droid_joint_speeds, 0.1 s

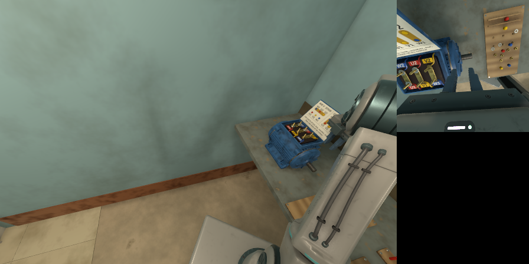R joints 6 33 -18 86 11 63 33, 590 -176 240, 0 0 -100, -86 -51 0, 25. Torso joints 545. Base. Camera -3 181 749, 64 26 -73, 38 -92 0

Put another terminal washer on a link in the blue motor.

[0.19, -0.12, -0.07, 0.65, 0.08, -0.52, -0.13, 0.78, 0.000, 0.000, 0.000, 0.00]
